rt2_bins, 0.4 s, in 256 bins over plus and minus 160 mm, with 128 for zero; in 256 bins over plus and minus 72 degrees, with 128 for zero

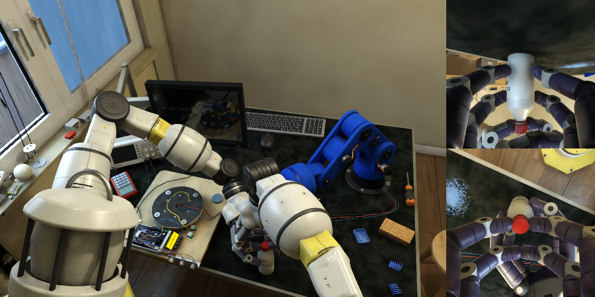R 600 224 127, 0 0 -100, -90 44 0, 20, tips 29 -22 210, 29 23 210, -29 9 210, -29 -10 209. L 588 209 65, -8 -87 -48, 100 -9 1, 34, tips 29 30 233, 29 -30 233, -29 -35 234, -29 36 233. Camera 223 -358 1202, 31 67 -67, 86 -49 -10

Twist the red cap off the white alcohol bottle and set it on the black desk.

0 127 129 127 128 128 132 248 128 128 128 128 128 128 128 128 128 128 128 128 128 128 128 128 128 128 230 128 128 128 128 128 128 128 128 128 128 128 128
